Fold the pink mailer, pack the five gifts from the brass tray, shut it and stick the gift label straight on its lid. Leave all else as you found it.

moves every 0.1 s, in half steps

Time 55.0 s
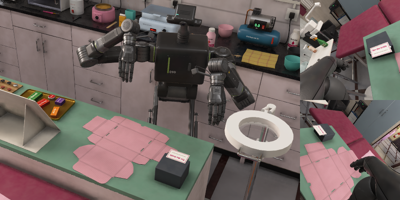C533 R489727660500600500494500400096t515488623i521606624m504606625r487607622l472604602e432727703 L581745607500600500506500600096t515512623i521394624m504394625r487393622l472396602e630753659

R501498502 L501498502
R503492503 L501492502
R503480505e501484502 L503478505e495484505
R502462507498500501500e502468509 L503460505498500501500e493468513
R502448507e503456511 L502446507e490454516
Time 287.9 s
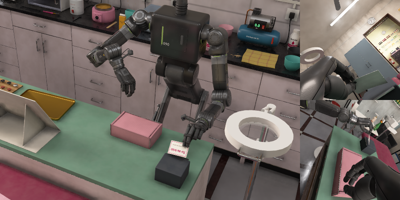C533 R487758666500600500569500428003t515538624i524555625m506556625r490540566l478539559e439747743 L554766579463547420522588541000t515458624i524448626m506447625r490457556l478458551e612777695

hold
hold
hold
hold
hold
hold
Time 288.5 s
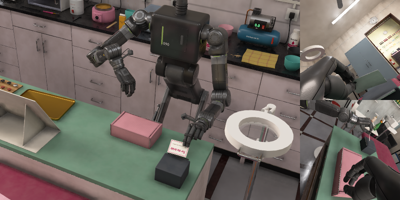C533 R487758666500600500569500428003t515538624i524555625m506556625r490540566l478539559e439747743 L554766579463547420520588542000t515458624i524448626m506447625r490457556l478458551e612777695

Le507498498
hold
Le509498496
R499498502
Le509496496
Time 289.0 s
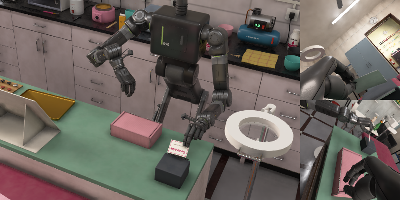C533 R487758666500600500569500428003t515538624i524555625m506556625r490540566l478539559e439747743 L554766579463547420520588542000t515458624i524448626m506447625r490457556l478458551e613777695

hold
Le509496496
Le512496495
Le514496495
R498500485501494502500 L485496527t503487495e508502510
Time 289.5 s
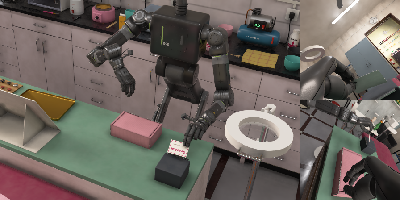C533 R486758666500600500569500428003t515538624i524555625m506556625r490540566l478539559e439747743 L554766579463547420521588542000t515458624i524448626m506447625r490457556l478458551e616776694

R494504461503484505500 L458494563499498502500e499514535
R492506444505476505500 L440494592e488524555
R491508442504472507500 L434494600500498500500e477528562
R490506444504472507500 L435494599500498500500e468526566
R492506446504470507500 L435494599500498500500e464522565
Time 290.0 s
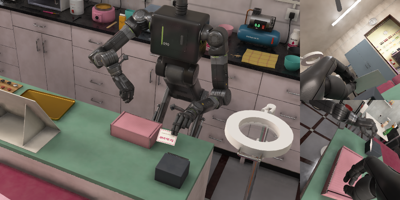C533 R484760653495600503582506443003t515538624i524555625m506556625r490540566l478539559e444742730 L541765599464547419519588542000t516458624i524448626m506447625r490457556l478458551e612781706

R491504442504474507500 L435494599500498500500e475516555
R488506435503480505500 L435496599500498500500e490510539
R492506446501488502500 L433496598e498504522
L431500596500498500500e496502507
R499498496 L423508587e488500491
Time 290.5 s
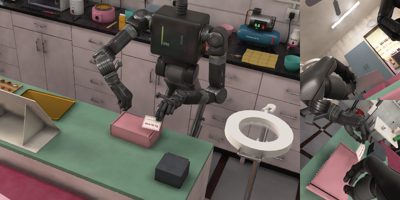C533 R482762640491599506589510456003t515538624i524555625m506556625r490540566l478539559e451734717 L524764623466547419518588543000t516458624i524448626m506447625r490457556l478458551e609784715

R499496504498500501500 L414520576e476498473
L421530556499500498500e474494464
L445538537496500493500e482494466
L469540523495500486500e499492467
L490538514493502481500e507494475
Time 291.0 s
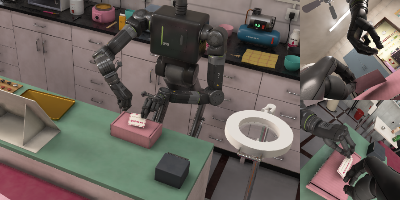C533 R481762640491599505589510456003t515538624i524555625m506556625r490540566l478539559e451734718 L507772636469546417522588541000t516458624i524448626m506447625r490457556l478458551e604783708

L497528510490502475500e508494484
L497520510488500468500
L496512507484500465500
L496508507485500463500
L497504505485500463500
